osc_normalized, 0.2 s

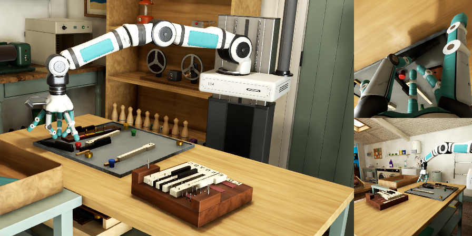R 666 -428 862, 0 0 -100, -100 -2 0, 20, tips 0 -18 146, 105 -34 136, 10 15 147, -10 15 147, -113 -37 129. Base. Camera 1815 628 1358, -86 -43 -26, -46 89 5

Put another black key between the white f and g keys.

[0.000, 0.014, 0.003, 0.000, 0.000, 0.000, 0.74, 0.000, 0.000, 0.000, 0.000, 0.000, 0.000, 0.000, 0.000, 0.000, 0.000, 0.000, 0.000, 0.000, 0.000, 0.000, 0.000, 0.000, 0.000]
